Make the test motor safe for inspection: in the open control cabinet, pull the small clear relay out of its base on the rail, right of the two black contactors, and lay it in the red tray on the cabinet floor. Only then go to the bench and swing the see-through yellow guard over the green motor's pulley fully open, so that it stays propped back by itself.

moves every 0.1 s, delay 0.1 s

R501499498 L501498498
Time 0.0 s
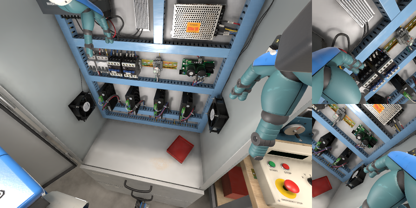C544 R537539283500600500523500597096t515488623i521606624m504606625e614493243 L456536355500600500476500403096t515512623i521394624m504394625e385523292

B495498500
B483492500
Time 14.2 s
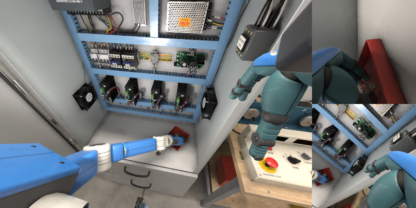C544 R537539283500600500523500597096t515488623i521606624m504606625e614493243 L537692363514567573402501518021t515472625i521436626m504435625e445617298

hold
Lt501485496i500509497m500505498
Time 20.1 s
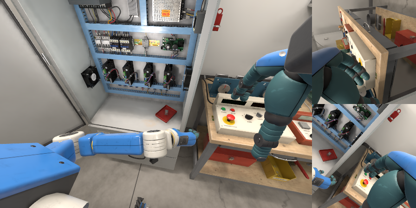C544 R538539283499600500523500597096t515488623i521606624m504606625e613494245 L532619327514561578402499519037t515480625i521427625m504427625e421607306

B495493500
B500497499
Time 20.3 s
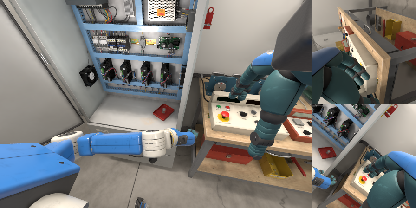C544 R536539284499600500523500597096t515488623i521606624m504606625e609493246 L530619328514562578402499519037t515480625i521427625m504427625e417606306

B502493500
B503485500
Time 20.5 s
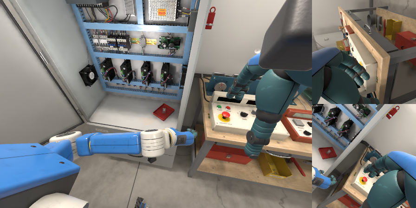C544 R536539283500600500523500597096t515488623i521606624m504606625e612492245 L530619328515562577402500519037t515480625i521427625m504427625e420606304

B504478500
B505472500
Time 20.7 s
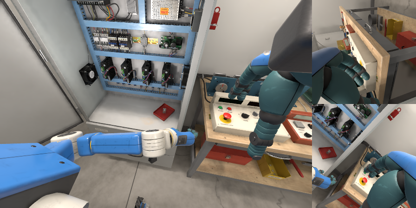C544 R538538283501600499523500597096t515488623i521606624m504606625e616493243 L533619327515562577402501519037t515480625i521427625m504427625e424606302

B505467500
B506463500
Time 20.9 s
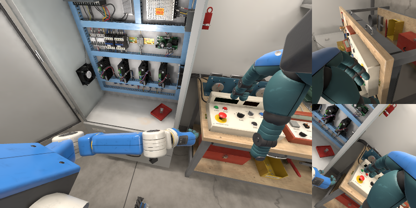C544 R538538283500600500523500597096t515488623i521606624m504606625e615494243 L533619327515562577402500519037t515480625i521427625m504427625e422606304

B507459500
B508455500
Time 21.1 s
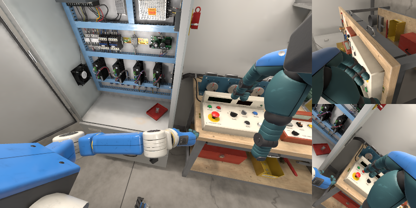C544 R538539283500600500523500597096t515488623i521606624m504606625e613494243 L532619327514562577402499519037t515480625i521427625m504427625e420606304

B508451500
B509446500
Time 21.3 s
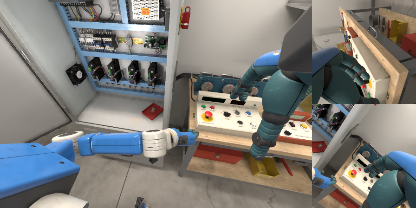C544 R538539283500600500523500597096t515488623i521606624m504606625e613493243 L532619327515562577402500519037t515480625i521427625m504427625e420606304

B510441499
B511437499
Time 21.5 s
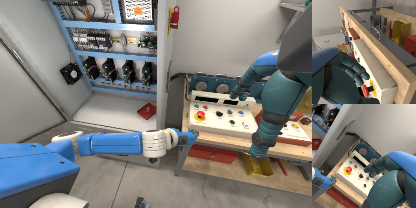C544 R538538283500600500523500597096t515488623i521606624m504606625e613493243 L532619327515562577402500519037t515480625i521427625m504427625e421606304

B511434500
B511432500
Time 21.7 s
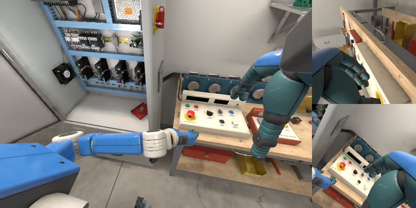C544 R538538283500600500523500597096t515488623i521606624m504606625e612494243 L532619327515562577402500519037t515480625i521427625m504427625e420606304

B512428500
B512427500
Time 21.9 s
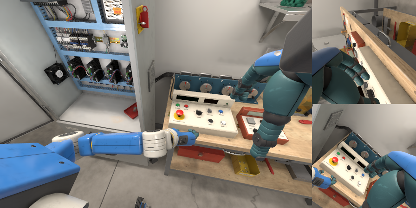C544 R538539283500600500523500597096t515488623i521606624m504606625e611494243 L532619327515562577402500519037t515480625i521427625m504427625e419606304

B512426500
B512424499
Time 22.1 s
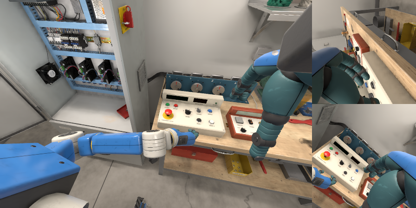C544 R537539283500600500523500597096t515488623i521606624m504606625e611493244 L532619327515562577402500519037t515480625i521427625m504427625e418606304

B513423499
B513422500
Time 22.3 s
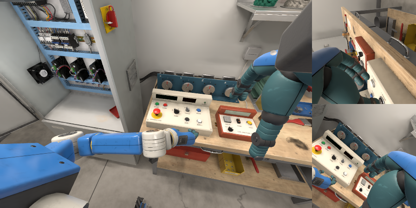C544 R537539283500600500523500597096t515488623i521606624m504606625e611493244 L532619327515562577402500519037t515480625i521427625m504427625e418606304

B513423500
B513423500
